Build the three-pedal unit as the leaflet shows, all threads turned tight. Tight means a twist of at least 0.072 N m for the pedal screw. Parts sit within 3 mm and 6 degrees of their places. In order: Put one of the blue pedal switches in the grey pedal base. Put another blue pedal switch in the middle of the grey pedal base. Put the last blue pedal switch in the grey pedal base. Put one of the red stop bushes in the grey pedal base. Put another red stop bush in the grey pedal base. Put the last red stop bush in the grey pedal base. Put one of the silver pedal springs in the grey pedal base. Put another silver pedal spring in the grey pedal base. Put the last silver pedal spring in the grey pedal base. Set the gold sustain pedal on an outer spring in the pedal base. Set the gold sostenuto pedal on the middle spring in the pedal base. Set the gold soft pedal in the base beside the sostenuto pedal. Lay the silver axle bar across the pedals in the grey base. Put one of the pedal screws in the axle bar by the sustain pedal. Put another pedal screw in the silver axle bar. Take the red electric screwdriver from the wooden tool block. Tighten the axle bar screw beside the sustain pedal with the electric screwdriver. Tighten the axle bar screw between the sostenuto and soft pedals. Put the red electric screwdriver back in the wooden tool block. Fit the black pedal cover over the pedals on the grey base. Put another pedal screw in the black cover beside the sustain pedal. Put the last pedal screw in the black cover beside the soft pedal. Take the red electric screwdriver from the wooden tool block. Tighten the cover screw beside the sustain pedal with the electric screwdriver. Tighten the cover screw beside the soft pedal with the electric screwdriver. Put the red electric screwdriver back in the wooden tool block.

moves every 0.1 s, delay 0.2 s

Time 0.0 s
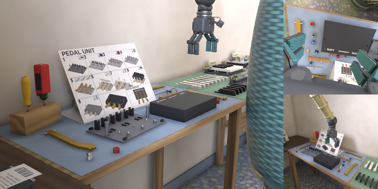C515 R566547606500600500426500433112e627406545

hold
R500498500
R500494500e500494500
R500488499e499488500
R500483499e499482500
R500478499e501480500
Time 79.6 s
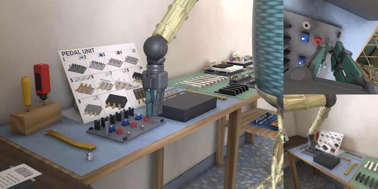C515 R513592548500600501580501441014e579448598

R500502499
R500504499
R500505500
R500505500
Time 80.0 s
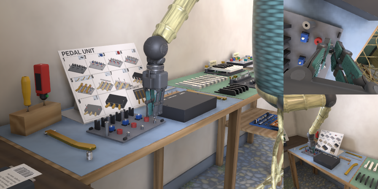C515 R513593548500600501580501441014e579448598

R500505499
R500504499
R500504500
R500505500
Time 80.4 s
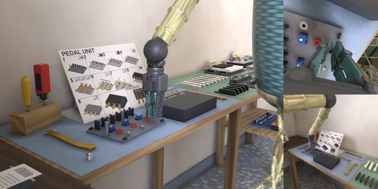C515 R513595548500600501580501440014e578449598

R500506500
R500505499
R500505499
R500504500
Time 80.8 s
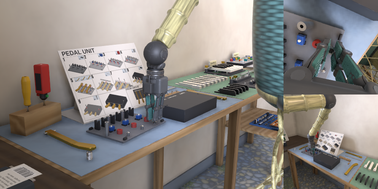C515 R513597548500600501580501441014e577451598

hold
R500500500
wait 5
R500500500500500500510
hold
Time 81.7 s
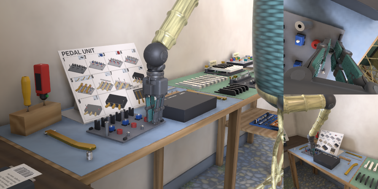C515 R513598548500600501580501441014e576452598

hold
hold
R500498500
R500492500
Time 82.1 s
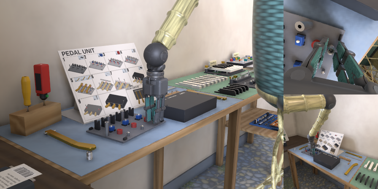C515 R513598548500600501580501441024e576452598

R500484500
R500471500
R500462502500504499503e514474501
R501463509500515499500e521478504
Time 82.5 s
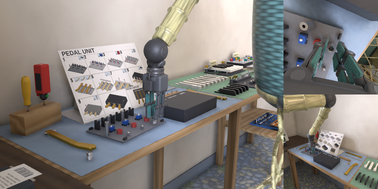C515 R513594548500600501580501440024e577449598

R503471519500526499507e524483506
R503484532500531499500e524492507
R504495540501532499503e523499508
R505501542501532499500e521504508
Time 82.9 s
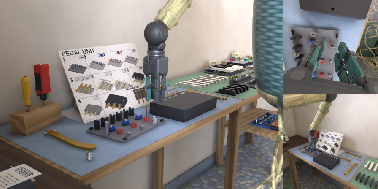C515 R514579554500600501561500421031e586439599

R504500543500532499504e522502508
R505500542500532499500e520503507
R505500542500532499503e519503506
R505500542500531499500e517504505
